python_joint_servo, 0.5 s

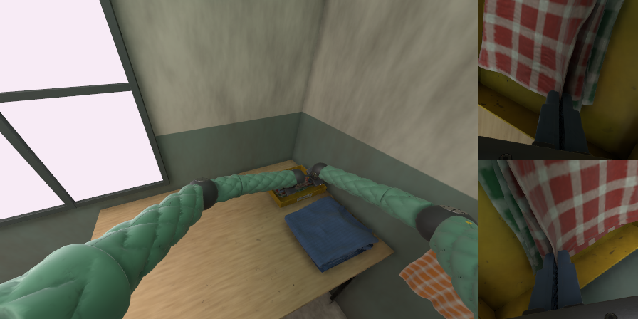R joints 65 34 -85 60 53 -46 -76, 1051 -340 43, 53 -4 -85, 77 45 46, 2. L joints 64 0 -88 56 39 -78 4, 936 -142 44, 39 23 -89, -77 -45 -46, 2. Torso joints 845. Base. Head 8 35. Camera 156 6 821, 80 11 -58, 14 -99 -1
right.servo_j([1.127, 0.593, -1.480, 1.051, 0.917, -0.800, -1.324])
right.gripper.move(0.002)
left.servo_j([1.118, 0.003, -1.529, 0.982, 0.675, -1.364, 0.075])
left.gripper.move(0.002)
torso.move(0.845)
base.move(0.000, 0.000, 0.000)
head.move(0.138, 0.610)

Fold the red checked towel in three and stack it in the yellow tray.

right.servo_j([1.127, 0.602, -1.479, 1.066, 0.915, -0.805, -1.319])
right.gripper.move(0.028)
left.servo_j([1.117, 0.007, -1.525, 0.995, 0.674, -1.365, 0.081])
left.gripper.move(0.028)
